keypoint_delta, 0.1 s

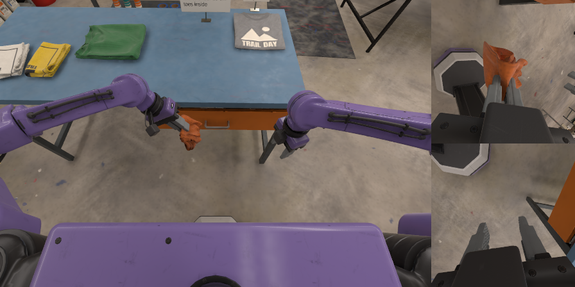R 218 573 276, 0 100 0, -35 0 94, 50. L -109 549 342, 52 85 -1, 85 -52 -2, 11. Base. Head 0 63. Camera 1518, 0 89 45, 100 0 0

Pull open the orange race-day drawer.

R500522500 L500500501496502499505496499 B500500500
